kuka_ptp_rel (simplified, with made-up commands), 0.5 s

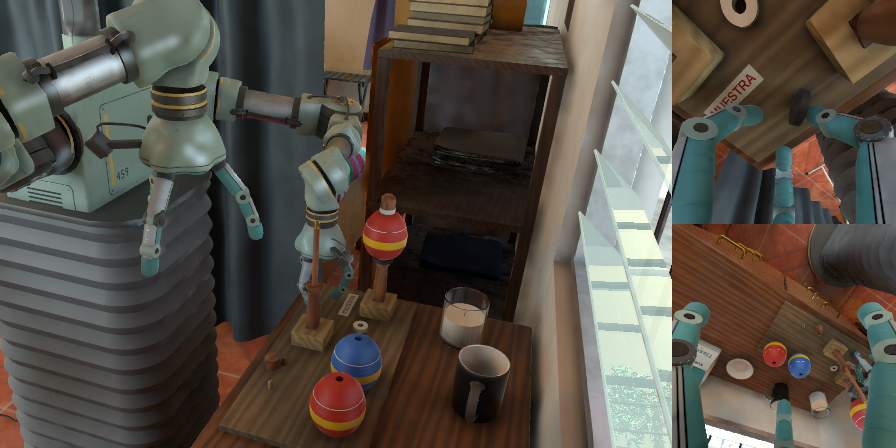R joints 122 58 -91 113 -115 137 97, 390 -303 1238, 0 0 -100, 0 100 0, 142, tips 0 -82 147, 71 41 147, -71 41 147. L joints 82 24 -94 108 -131 103 -50, 445 62 952, 0 0 -100, -21 -98 0, 48, tips 0 32 147, 27 -16 147, -28 -16 147. Torso joints 440. Base. Camera 738 -867 1570, -25 87 -44, 95 30 5

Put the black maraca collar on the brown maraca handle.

L: PTP_REL {A1 0.19, A2 0.44, A3 -0.17, A4 -1.76, A5 0.59, A6 -0.64, A7 -1.87}
